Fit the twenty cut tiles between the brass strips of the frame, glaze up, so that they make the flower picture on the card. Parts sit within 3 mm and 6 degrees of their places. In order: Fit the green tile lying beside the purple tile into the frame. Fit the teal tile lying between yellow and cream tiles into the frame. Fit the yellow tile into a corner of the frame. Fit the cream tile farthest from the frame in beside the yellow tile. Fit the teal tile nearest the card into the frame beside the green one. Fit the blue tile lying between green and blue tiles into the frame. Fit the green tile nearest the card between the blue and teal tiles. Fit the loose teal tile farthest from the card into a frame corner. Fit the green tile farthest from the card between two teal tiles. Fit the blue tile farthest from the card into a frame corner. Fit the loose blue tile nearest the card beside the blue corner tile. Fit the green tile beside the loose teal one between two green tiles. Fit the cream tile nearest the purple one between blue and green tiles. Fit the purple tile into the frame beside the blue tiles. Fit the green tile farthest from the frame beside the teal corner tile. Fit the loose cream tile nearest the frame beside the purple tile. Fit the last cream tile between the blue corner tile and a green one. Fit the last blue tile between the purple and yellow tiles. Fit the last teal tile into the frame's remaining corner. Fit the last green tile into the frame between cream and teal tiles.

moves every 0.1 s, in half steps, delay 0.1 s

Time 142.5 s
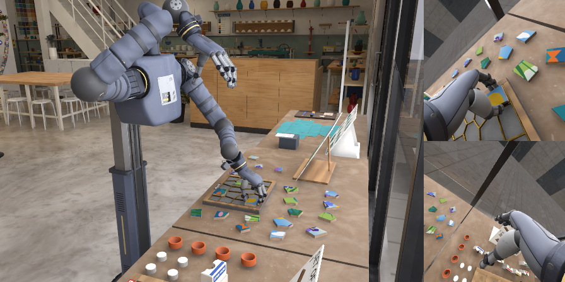C517 R500537501500600500591500459096t515488623i521606624m504606625r487607622l472604602e417536488 L538668577500600500408500539040t515482624i524427626m506427625r490458558l478459552e512616668

Lt500501500i500499500m500499500
Lt500502500i500498500m500498500
Lt500503500i500496500m500496500
Lt500504500i500496500m500496500
Lt500501500i500495500m500496500r500500502l500500502
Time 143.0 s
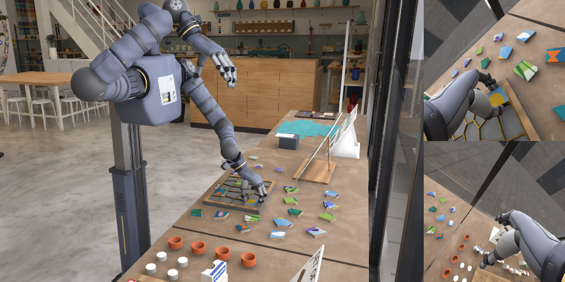C517 R500537501500600500591500459096t515488623i521606624m504606625r487607622l472604602e417536488 L538668577500600500408500539046t515485624i524424626m506424625r490458558l478459553e512616668

Li500497500r500500504
Lr500501503l501502503
Lr500500502l501502503
Li500501500r500500502l500500503
Lr500500502l500500503
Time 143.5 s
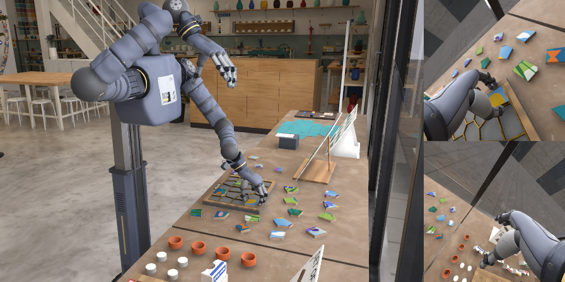C517 R500537501500600500591500459096t515488623i521606624m504606625r487607622l472604602e417536488 L538668577500600500408500539050t515485624i524420626m506421625r490459562l479461557e512616668

Lr500500502
L499498502t500504500i500496500m500496500r500500502
L501482509500498500500t500506500i500494500m500494500
L503466522500494500500r500501501
L506458549500486500500r500501501
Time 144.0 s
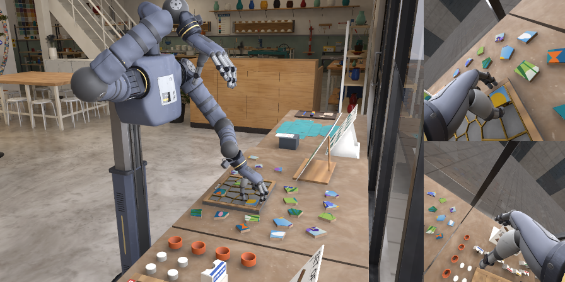C517 R500537501500600500591500459096t515488623i521606624m504606625r487607622l472604602e417536488 L538665578500600500407500538058t515490624i524417626m506416625r490459565l478461559e513616669

L508462579500478500500e506494560
L513470600500472500500
L514482609500470500500r500500501
L513488611500470500500
L513492613502470501500e487486583
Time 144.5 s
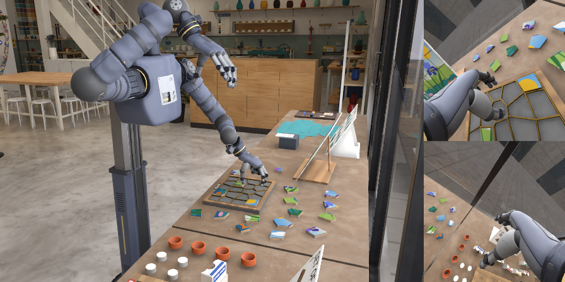C517 R500537501500600500591500459096t515488623i521606624m504606625r487607622l472604602e417536488 L541657602500600499401500516061t515491624i524415626m506415625r490460566l478461559e512614685

L513494613502468501500e488480581
L515496612502468501500e484478579
L515496612500468500500e482474581
L513496613500470500500e480468580
L513498613502470501500e479462577
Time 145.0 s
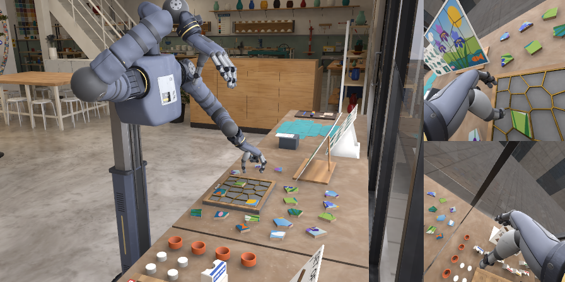C517 R500537501500600500591500459096t515488623i521606624m504606625r487607622l472604602e417536488 L545655635500600499401500484061t515491624i524415626m506415625r490460566l478461559e507607712

L513500611502468501500e480456574
L513502611500468500500e481450570
L513504611500470500500
L514506614502470501500
L514508614502468501500
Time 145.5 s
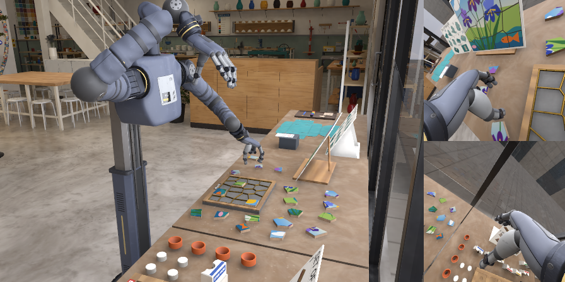C517 R500537501500600500591500459096t515488623i521606624m504606625r487607622l472604602e417536488 L548656666500600499410500456061t515491624i524415626m506415625r490460566l478461559e501593731

L513510611502468501500
L513512611500470500500
L513516611500470500500e495430537
L513520611503470499500e500434530
L514522609503470499500
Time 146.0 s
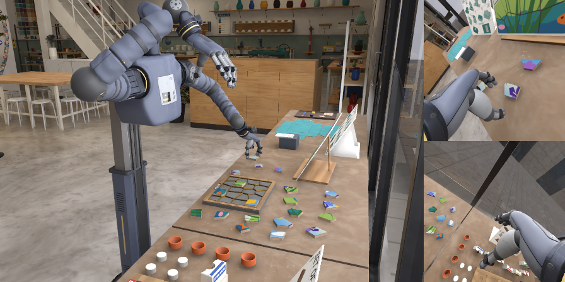C517 R500537501500600500591500459096t515488623i521606624m504606625r487607622l472604602e417536488 L551659693500600500425500434061t515491624i524415626m506415625r490460566l478461559e498579741

L512522604500470500500
L510522591500474500500
L508522573500480500500
L506520549502486501500
L503516529502492501500
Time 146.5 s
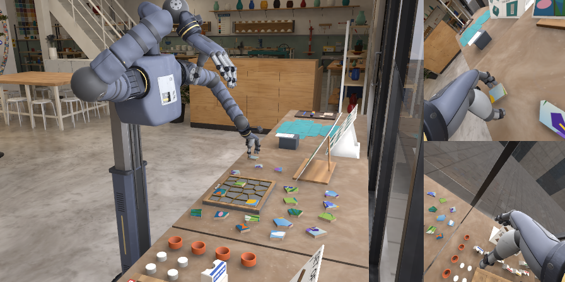C517 R500537501500600500591500459096t515488623i521606624m504606625r487607622l472604602e417536488 L554666718500600500443500418061t515491624i524415626m506415625r490460566l478461559e498568745

L500510511
hold
L500500500
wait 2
L504502508500502500500
L508506513
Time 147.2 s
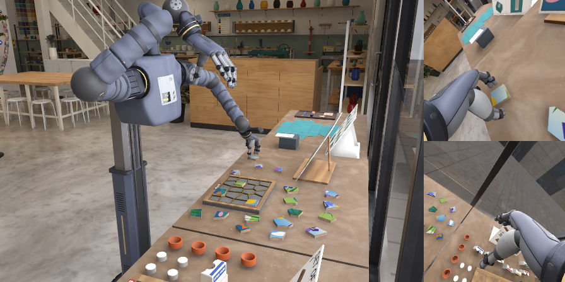C517 R500537501500600500591500459096t515488623i521606624m504606625r487607622l472604602e417536488 L554668720500600500444500417061t515491624i524415626m506415625r490460566l478461559e498568745

L505516510
L501524503
L500520500
L500512500
hold
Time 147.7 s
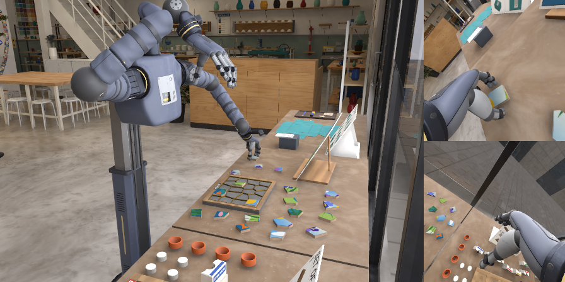C517 R500537501500600500591500459096t515488623i521606624m504606625r487607622l472604602e417536488 L555672722500600500443500418061t515491624i524415626m506415625r490460566l478461559e497572744

hold
hold
Lt500491500i500508500m500508500
Lt500487500i500512500m500512500
Lt500488500i499512500m500512500
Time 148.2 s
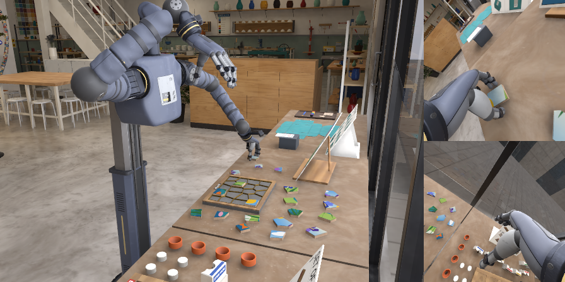C517 R500537501500600500591500459096t515488623i521606624m504606625r487607622l472604602e417536488 L555672722500600500443500418047t515484624i524422626m506422626r490460566l478461559e497572744

Lt500499500i499501500m500501500
Lt500497499i499502499m500501499r500500498l501500499
Lt500494499m500502499r500500497l501500497
Li500504499m500504499
Lr500500497l500500497
Lt501494500i500504500r500500497
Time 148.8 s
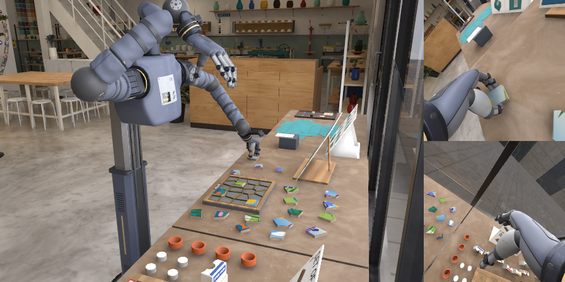C517 R500537501500600500591500459096t515488623i521606624m504606625r487607622l472604602e417536488 L555672722500600500443500418038t515480624i523426625m507426625r490460563l479461556e497572744

Ll500499498
Lt501494499m500504499r500500497l500499498
L499490496500504500500
L497474490500506500500
L494462475500514500500t500493499r499499499l500499499
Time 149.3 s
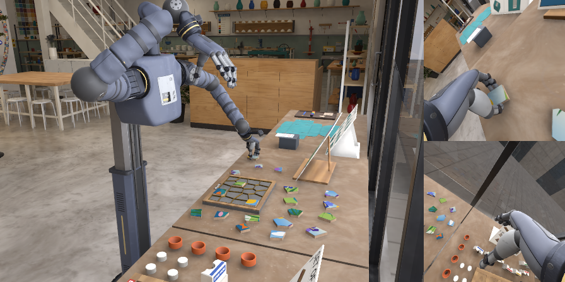C517 R500537501500600500591500459096t515488623i521606624m504606625r487607622l472604602e417536488 L555670721500600500441500419038t515480624i524427625m507427625r491460559l479460553e497570745

L489456454500528500500
L486460438500538500500
L484466426500544500500r500499499
L482474421500548500500
L482478419498548499500
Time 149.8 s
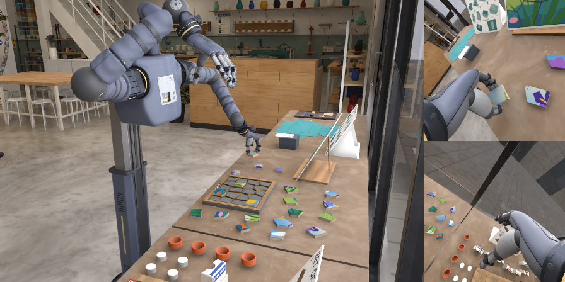C517 R500537501500600500591500459096t515488623i521606624m504606625r487607622l472604602e417536488 L551660704500600501417500445038t515480624i524427625m507427625r490458558l478459553e499563746

L482482419498548499500
L482484419500550500500
L481486417500550500500
L481488417497548501500
L482488419497548501500
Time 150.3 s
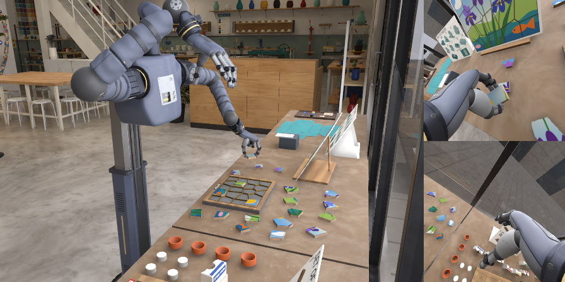C517 R500537501500600500591500459096t515488623i521606624m504606625r487607622l472604602e417536488 L547656681500600500401500487038t515480624i524427625m507427625r490458558l478459552e498568745

L482490419500550500500
L481492417500550500500
L481494417500548500500
L483496417498548499500
L480498419497550501500
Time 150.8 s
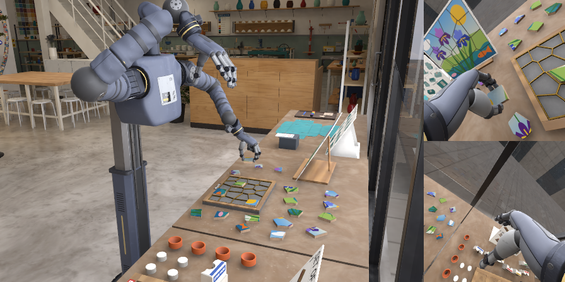C517 R500537501500600500591500459096t515488623i521606624m504606625r487607622l472604602e417536488 L542654659500600500406500533038t515480624i524427625m507427625r490458558l478459552e499578741

L480498419500550500500
L482500419500550500500e524534468
L483500417498550499500
L483502417498548499500
L480504419499548502500
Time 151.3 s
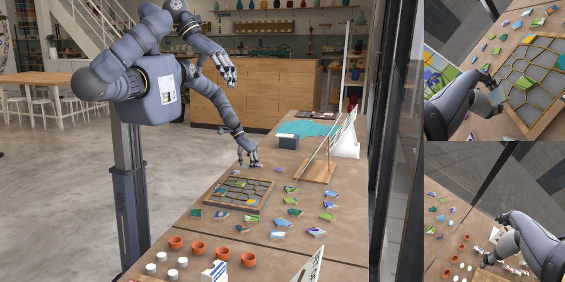C517 R500537501500600500591500459096t515488623i521606624m504606625r487607622l472604602e417536488 L537654637500600500431500572038t515480624i524427625m507427625r490458558l478459552e505588732

L480504419499550502500
L482504419498550499500
L482506419498548499500
L482508419500548500500
L482510419500550500500
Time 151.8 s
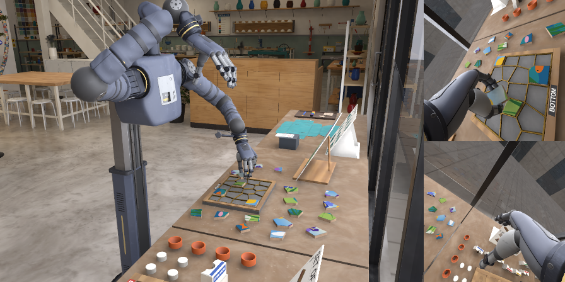C517 R500537501500600500591500459096t515488623i521606624m504606625r487607622l472604602e417536488 L532656614500600500470500595038t515480624i524427625m507427625r490458558l478459552e516596716

L480510419500550500500t502493499m499503500
L481510417500548500500
L482512419498548499500
L483514422498548499500
L485514431500544500500
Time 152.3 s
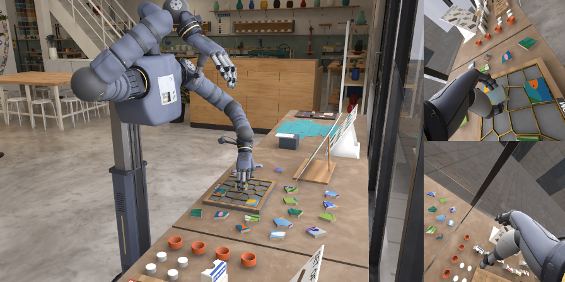C517 R500537501500600500591500459096t515488623i521606624m504606625r487607622l472604602e417536488 L527660592500600500516500599038t516480624i524427625m506427626r490458558l478459552e526599694

L486514440500536500500
L490514456498526499500t499493499i500504499
L493514472498516499500
L496512488500508500500
hold
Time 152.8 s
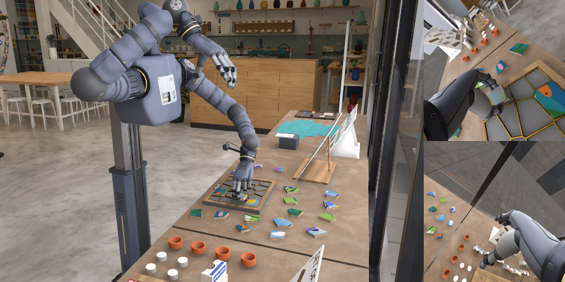C517 R500537501500600500591500459096t515488623i521606624m504606625r487607622l472604602e417536488 L525664581500600500537500593038t515480624i524427625m506427626r490458558l478459552e528600680

L500500500
hold
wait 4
L499502502500502500500
L499506502
L499514502e501500498
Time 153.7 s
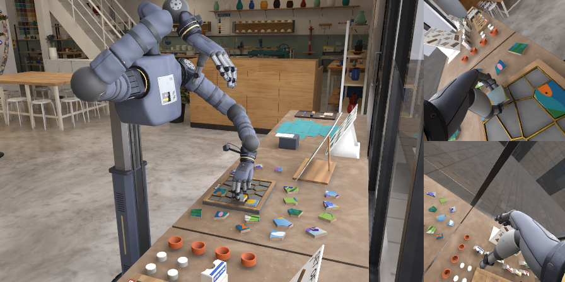C517 R500537501500600500591500459096t515488623i521606624m504606625r487607622l472604602e417536488 L525664582500600500538500592038t515480624i524427625m506427626r490458558l478459552e528601680

L499518502e499502497
L500516500e499502497
L500510500
hold
hold
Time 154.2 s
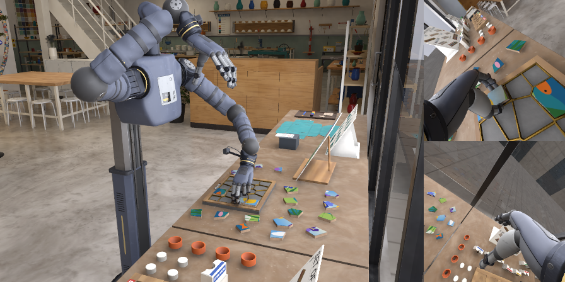C517 R500537501500600500591500459096t515488623i521606624m504606625r487607622l472604602e417536488 L525668582500600500538500592038t515480624i524427625m506427626r490458558l478459552e528601679

hold
Lt500497500i500502500m500501500
Lt500499500i500501500m500501500
Lt500501500i500498500m500498500
Lt500502500i500497500m500497500
Lt500503500i500496500m500496500
hold
